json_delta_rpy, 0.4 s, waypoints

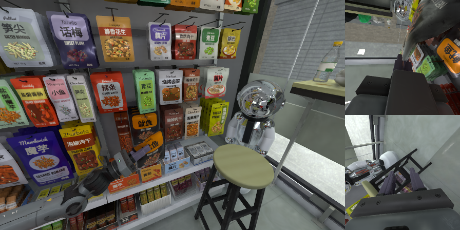R 485 -312 649, 63 -12 -77, -75 14 -64, 40. L 613 283 839, 78 -55 31, 58 81 -1, 6. Base. Head 20 26. Camera 246 31 1198, 85 31 -43, 34 -94 0

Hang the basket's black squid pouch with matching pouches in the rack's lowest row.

{"right": {"position": {"x": -0.1, "y": 0.2, "z": -0.1}}, "left": {"position": {"x": 89.8, "y": 42.8, "z": 20.3}, "rotation": {"roll": -8.1, "pitch": 5.4, "yaw": -6.7}, "grip": 0.07}}
